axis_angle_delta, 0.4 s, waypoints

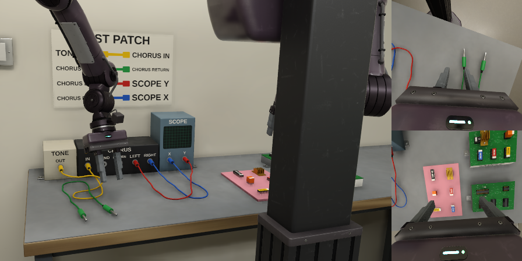R 371 -259 182, 24 0 -97, 0 -100 0, 110. L 344 301 83, -36 -10 -93, -25 97 0, 35. Base. Camera -706 473 440, 91 -36 -21, -36 -93 4

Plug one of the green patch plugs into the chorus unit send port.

right position: 0.0 0.0 0.0
left position: -1.2 1.9 -1.9; rotation: -0.01 0.02 -1.00 7.3
base: 0.0 0.0 0.0
